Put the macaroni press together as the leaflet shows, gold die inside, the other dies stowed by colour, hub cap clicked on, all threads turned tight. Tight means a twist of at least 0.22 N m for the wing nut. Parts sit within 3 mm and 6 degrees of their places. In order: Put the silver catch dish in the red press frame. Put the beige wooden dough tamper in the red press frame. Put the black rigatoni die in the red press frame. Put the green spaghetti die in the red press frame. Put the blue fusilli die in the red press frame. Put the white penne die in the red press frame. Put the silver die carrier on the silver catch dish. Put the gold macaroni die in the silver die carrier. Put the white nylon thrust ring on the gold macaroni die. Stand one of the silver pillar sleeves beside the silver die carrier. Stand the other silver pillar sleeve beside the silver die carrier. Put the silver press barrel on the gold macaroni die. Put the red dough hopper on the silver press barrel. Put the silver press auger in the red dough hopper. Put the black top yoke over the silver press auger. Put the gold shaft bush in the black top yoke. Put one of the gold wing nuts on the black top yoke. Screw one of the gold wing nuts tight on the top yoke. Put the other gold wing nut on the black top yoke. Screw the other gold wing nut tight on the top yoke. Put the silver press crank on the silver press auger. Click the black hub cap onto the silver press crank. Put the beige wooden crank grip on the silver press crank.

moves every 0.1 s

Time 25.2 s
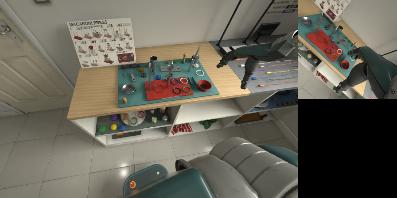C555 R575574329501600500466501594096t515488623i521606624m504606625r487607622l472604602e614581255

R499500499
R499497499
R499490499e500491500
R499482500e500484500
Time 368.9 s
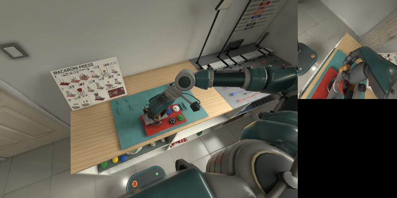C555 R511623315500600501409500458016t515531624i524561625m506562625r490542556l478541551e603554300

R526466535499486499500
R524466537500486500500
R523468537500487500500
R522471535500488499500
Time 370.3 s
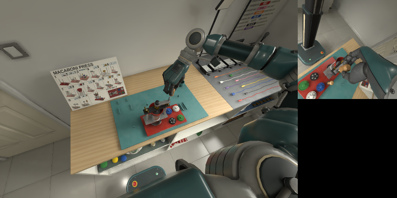C556 R527606338500600500424500435016t515531624i524561625m506562625r490542556l478541551e601551302

hold
hold
hold
R500501498
R500503498501500502500
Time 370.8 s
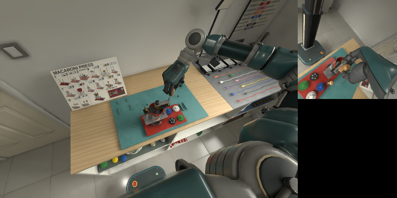C556 R526606338500600500424500435016t515531624i524561625m506562625r490542556l478541551e601551302

R500505497501500503500
R500505497501500503500
R500505498501500502500
R499505498501500502500
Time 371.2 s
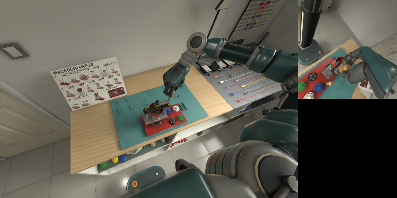C556 R526609338496600502424498435016t515531624i524561625m506562625r490542556l478541551e602552301

R499505498501500503500
R500505498501500503500
R500505498
R499506498
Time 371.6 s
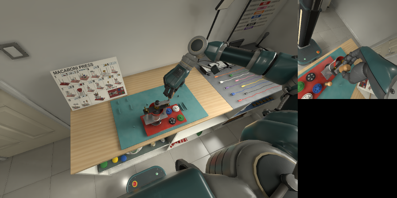C556 R526611337493600503424496435016t515531624i524561625m506562625r490542556l478541551e603553300

R498506498
R498505499
R499504499
R499505499
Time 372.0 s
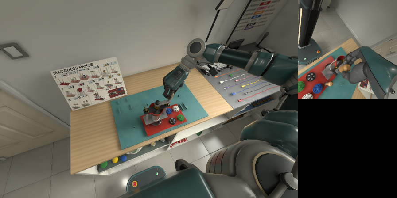C556 R526614337493600503424496435016t515531624i524561625m506562625r490542556l478541551e603553300

R499505498i498490497r500501499l500501499
R499505498
R499505498
R498505499
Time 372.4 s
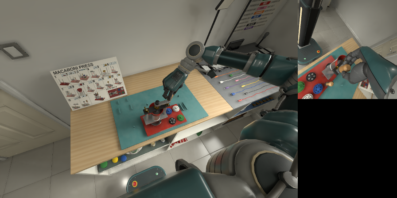C556 R526616337493600502424496435016t515531624i524561625m506562625r490543556l478542550e603554300

R498505499e500497502
R499505498
R499505498
R499505498
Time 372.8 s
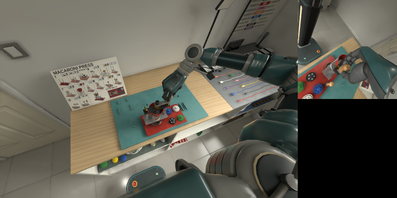C556 R526619337493600502424496435016t515531624i524561625m506562625r490543556l478542550e602553301

R499503499
hold
hold
hold
Rt502514496i498492497m500493498
